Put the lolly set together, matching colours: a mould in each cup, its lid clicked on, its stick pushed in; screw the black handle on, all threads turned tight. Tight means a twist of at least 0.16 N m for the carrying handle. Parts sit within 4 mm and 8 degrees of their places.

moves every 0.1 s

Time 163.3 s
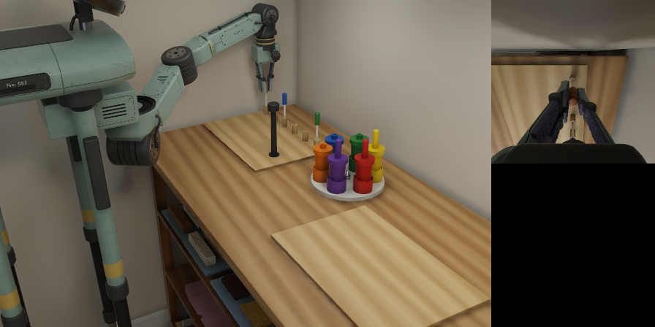C527 R511652708500600500590500544013e446615650

R502460494
R504462487
R509468474500501500500e496481494
R512476461500502500500e484484498
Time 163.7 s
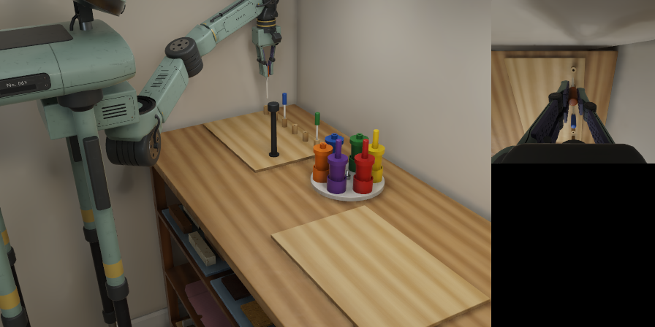C527 R513637703500600500590500543013e449607647

R515483451500502500500e480489501
R516489447499502500500e483493501
R517493445499503500500e489494501
R517494446e493495499
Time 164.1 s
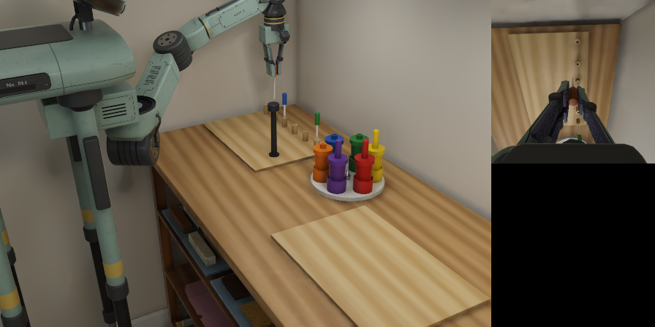C527 R518631682500600501592500540013e442603647

R517494445499502500500e498495498
R517494445499502500500e502494497
R518494445499503500500e505494496
R518494445e509493495
